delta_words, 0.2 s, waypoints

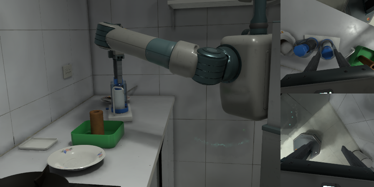R 576 300 1559, 0 100 0, 84 0 55, 128. L -126 250 1531, 0 100 0, 32 -1 -95, 60. Base. Camera 459, -1 21 98, 100 4 0

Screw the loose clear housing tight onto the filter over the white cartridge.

R right 0 tipaway 0 L right 0 ccw 7 B500500500
